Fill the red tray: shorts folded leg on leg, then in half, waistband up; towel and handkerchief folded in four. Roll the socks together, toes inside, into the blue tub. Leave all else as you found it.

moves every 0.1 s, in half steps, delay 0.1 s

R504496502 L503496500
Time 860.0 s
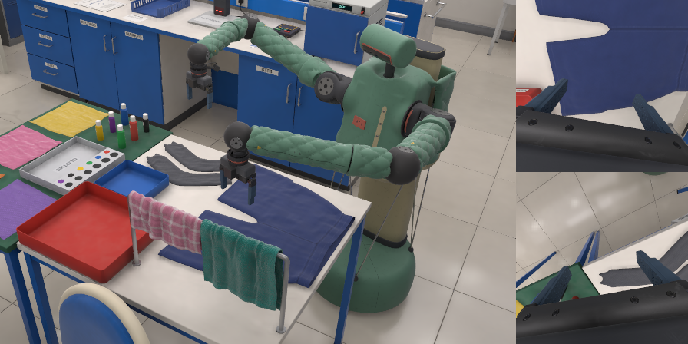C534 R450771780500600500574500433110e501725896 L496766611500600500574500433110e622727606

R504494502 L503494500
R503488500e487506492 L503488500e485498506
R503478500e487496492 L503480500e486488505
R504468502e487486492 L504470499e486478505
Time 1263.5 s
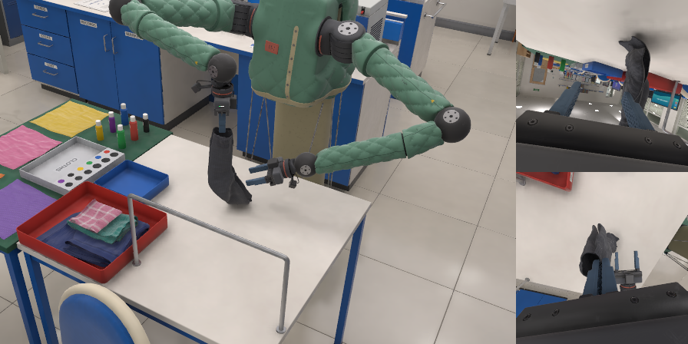C534 R480723648500600499499501600003e392653738 L504785666407536512488501401069e671716656

R476428545500510500500e482472533
R479426548500510500500e483472535
R481426549500510500500e485472534
R487430550500508500500e490474530
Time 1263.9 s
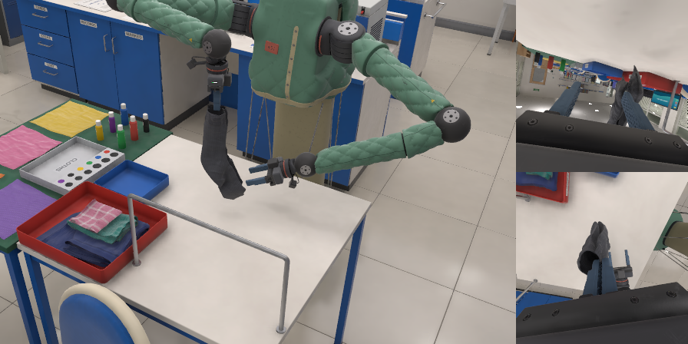C534 R476708657500600499506501600003e387646748 L504785666407536512488501401069e671716656

R490430547502506499500e491472529
R493438548503506500500e493476525
R497446542500506500500
R499460533
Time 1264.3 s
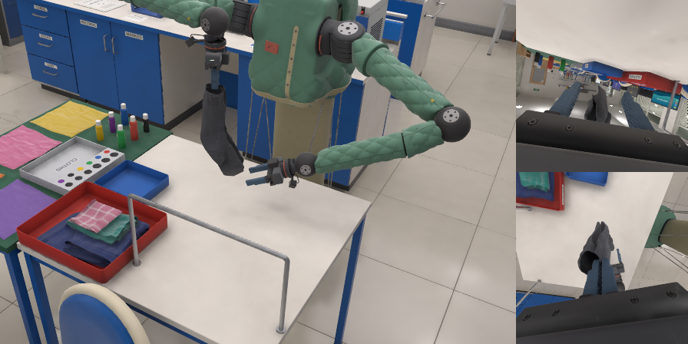C534 R475695666500600499511501599003e385639756 L504785666407536512488501401069e671716655

R498472521500502500500
R498486511
hold
hold
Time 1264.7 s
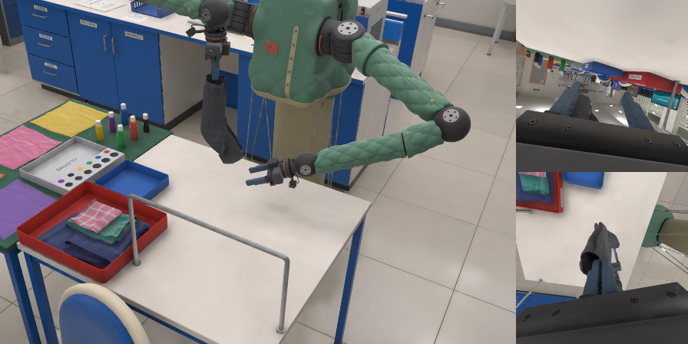C534 R475692669500600499512501599003e384638758 L504785666407536512488501401069e671716655

hold
R499496506
hold
R500496507
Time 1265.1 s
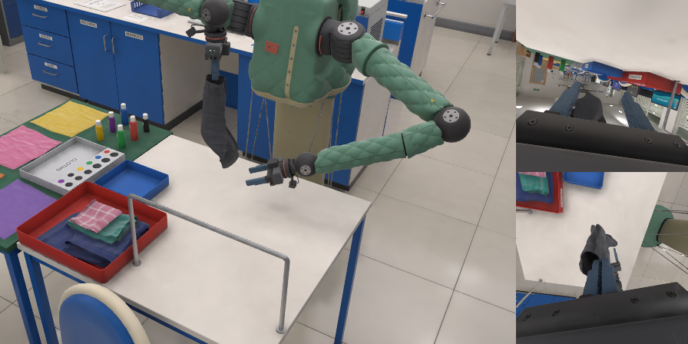C534 R475691669500600499512501599003e384638758 L504785666407536512488501401069e671716655

hold
hold
hold
hold
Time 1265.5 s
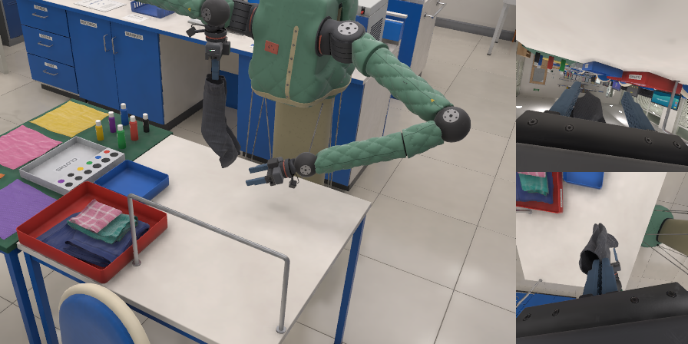C534 R475691669500600499512501599003e384638758 L504785666407536512488501401069e671716655

hold
hold
hold
hold
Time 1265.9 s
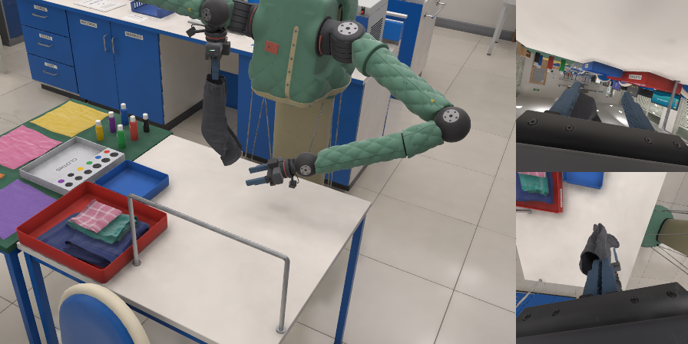C534 R475691669500600499512501599003e384638758 L504785666407536512488501401069e671716655

hold
hold
hold
hold
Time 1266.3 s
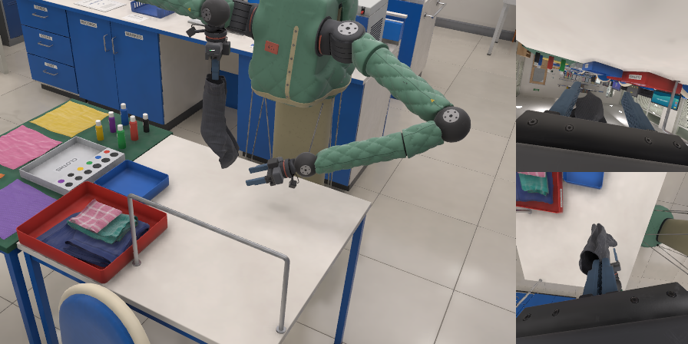C534 R475691669500600499512501599003e384638758 L504785666407536512488501401069e671716655

hold
hold
hold
hold
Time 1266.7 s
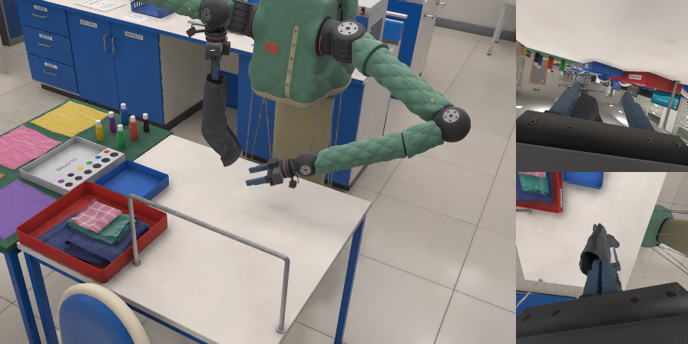C534 R475691669500600499512501599003e384638758 L504785666407536512488501401069e671716655

hold
hold
hold
hold
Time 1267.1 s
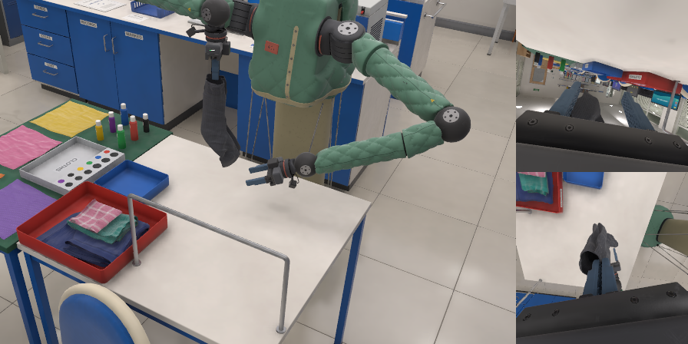C534 R475691669500600499512501599003e384638758 L504785666407536512488501401069e671716655

hold
hold
hold
hold
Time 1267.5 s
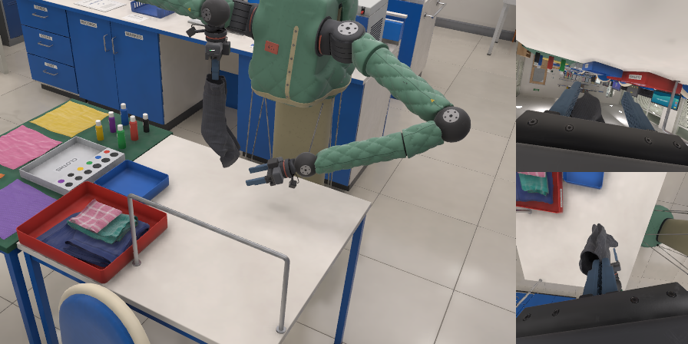C534 R475691669500600499512501599003e384638758 L504785666407536512488501401069e671716655

hold
hold
hold
hold
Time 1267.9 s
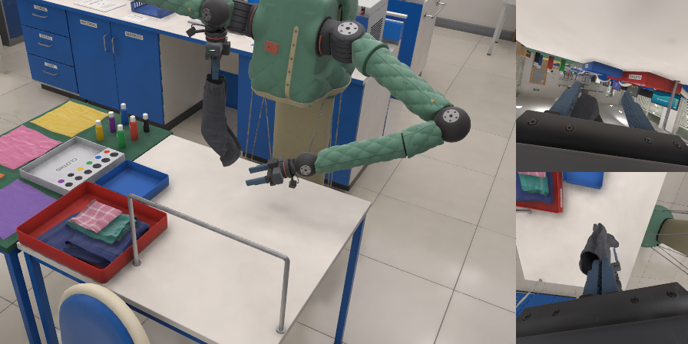C534 R475691669500600499512501599003e384638758 L504785666407536512488501401069e671716655

hold
hold
hold
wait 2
R500498503500504500500
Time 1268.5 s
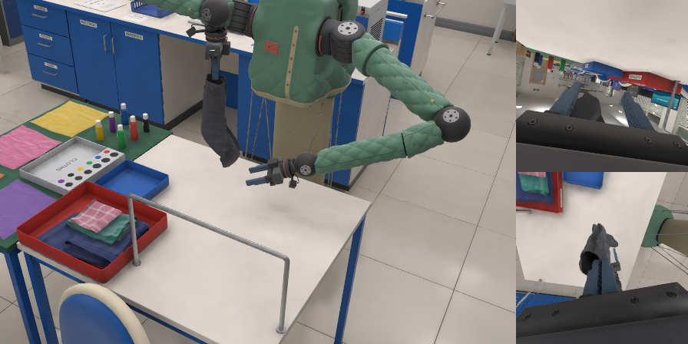C534 R475691669500600499512501599003e384638758 L504785666407536512488501401069e671716655

R498498504500508500500 L498496504499502498500
R499498506500510500500 L498496504498502497500
R500498507500514500500 L498498504495502496500
R500500507500518500500 L499500506495504496500
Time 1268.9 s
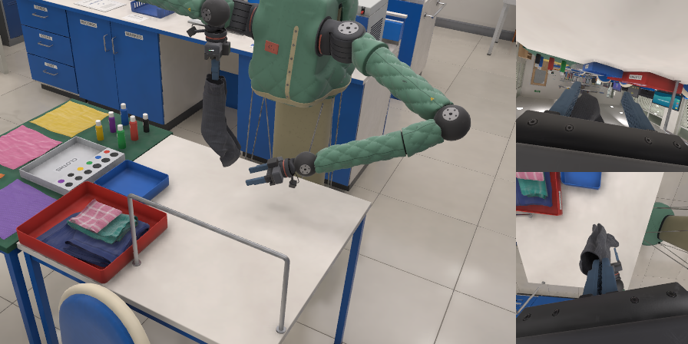C534 R475692670500600499519501598003e384637758 L504785666408538512487499401069e670713654

R502498509500520500500e505496496 L499496506496504495500
R499500508500520500500e505496496 L498496504496504495500
R500500507500520500500 L496498505496504495500
R500500507500522500500 L498498504495504496500
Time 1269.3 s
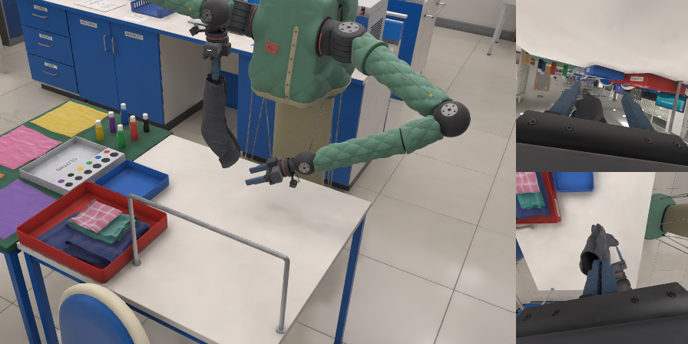C534 R475692671500600500533500594003e385635759 L504785666410541514483497401069e667707651

R500500507500522500500 L498498504495504496500
R502498509500520500500 L499498506496506495500
R500498510500520500500 L496496505496506495500
R499500508499522498500e503496498 L498496504495504494500
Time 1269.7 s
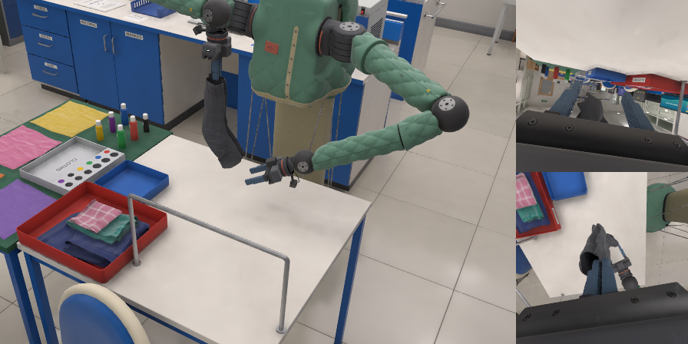C534 R476693672499600500547500588003e385634760 L504785666412544516479495402069e663700648

R499500508499522498500 L499498506495504494500
R500498507500520500500 L499498506496504495500
R500500507502520499500 L498498504496504495500
R500500507502518499500 L498498504495504496500
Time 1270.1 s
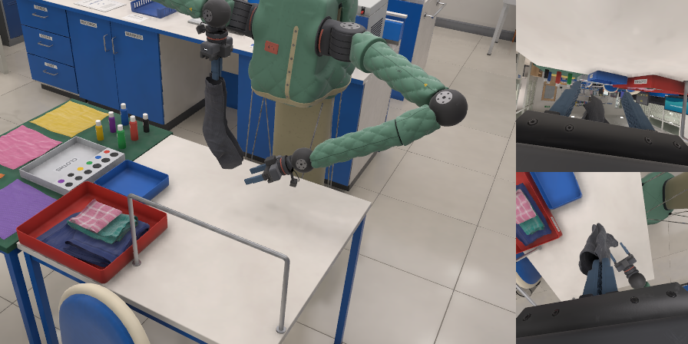C534 R476693673500600500560500580003e385632761 L504785666414548517476493403069e660695646

R500498507500516500500 L498498504495504496500
R500498507500512500500 L499498506498502497500
R499498506500508500500
L498498504499500498500
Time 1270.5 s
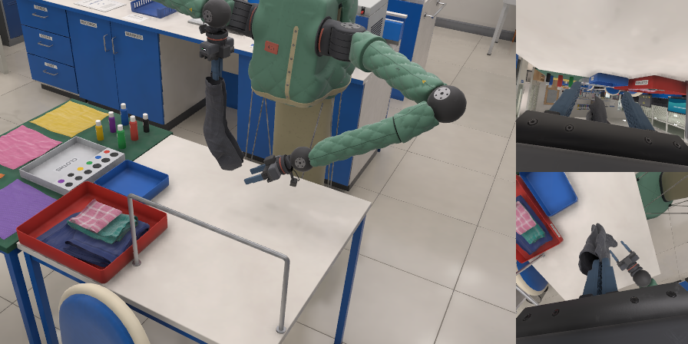C534 R476694673500600501568499574003e385632761 L504785666415550518475491404069e658692645

R500496503500502500500
hold
hold
hold
hold
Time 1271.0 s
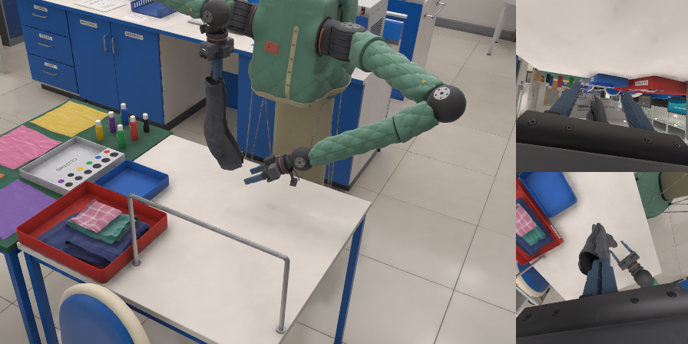C534 R476693673500600501568499573003e385632761 L504785666415550518474491404069e658692645

L498496507
hold
L496498505
hold
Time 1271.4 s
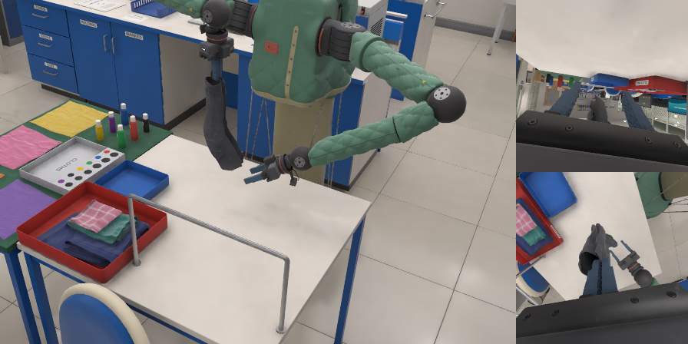C534 R476693673500600501568499573003e385632761 L504785666415550518474491404069e658692645

hold
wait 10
R502498503
R505500504
R508502501
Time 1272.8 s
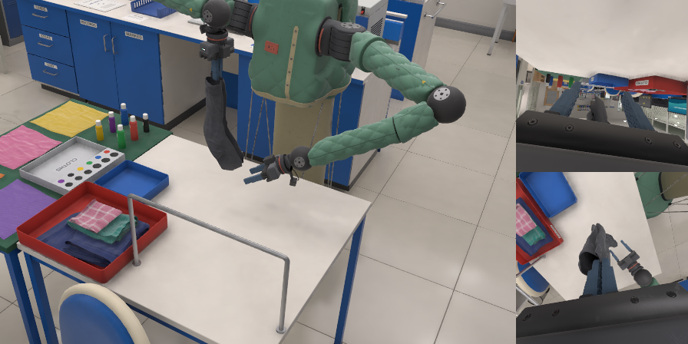C534 R476694673500600501568499573003e386632761 L504785666415550518474491404069e658692645

R510502500
R514504499
R517506500
R517506500
